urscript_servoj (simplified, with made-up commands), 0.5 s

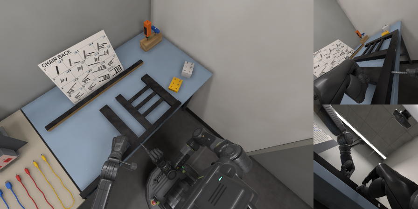R joints 33 20 -97 98 -106 -98 96, 371 -5 14, 100 0 5, -5 7 100, 0, tips 15 37 124, 16 53 126, 6 45 63, -10 43 56, -22 42 51. L joints 55 43 -56 115 57 -47 13, 490 44 34, 16 -32 -93, -62 71 -35, 0, tips 21 -44 80, 17 -48 124, 6 -43 75, -10 -40 66, -22 -39 60. Torso joints 202. Base. Camera 279 90 930, 26 -35 -90, -71 -70 7
right: servoj([0.5823, 0.3502, -1.6993, 1.7131, -1.8461, -1.7067, 1.6840])
right: rq_move(255)
right: set_thumb([0.015, 0.037, 0.124])
right: set_index([0.016, 0.053, 0.126])
right: set_middle([0.006, 0.045, 0.063])
right: set_ring([-0.010, 0.043, 0.056])
right: set_little([-0.022, 0.042, 0.051])
left: servoj([0.9643, 0.7536, -0.9715, 2.0113, 0.9955, -0.8169, 0.2342])
left: rq_move(255)
left: set_thumb([0.021, -0.044, 0.080])
left: set_index([0.017, -0.048, 0.124])
left: set_middle([0.006, -0.043, 0.075])
left: set_ring([-0.010, -0.040, 0.066])
left: set_little([-0.022, -0.039, 0.060])
set_torso([0.202])
set_base([0.000, 0.000, 0.0000])

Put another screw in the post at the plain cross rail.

right: servoj([0.6055, 0.3474, -1.6752, 1.6869, -1.8167, -1.6858, 1.7167])
right: rq_move(253)
right: set_thumb([0.016, 0.047, 0.121])
right: set_index([0.018, 0.044, 0.122])
right: set_ring([-0.010, 0.042, 0.056])
right: set_little([-0.021, 0.041, 0.051])
left: servoj([0.9588, 0.7512, -0.9791, 2.0057, 0.9914, -0.8202, 0.2319])
left: set_index([0.017, -0.047, 0.125])
left: set_middle([0.006, -0.043, 0.074])
set_base([0.000, 0.000, 0.0002])
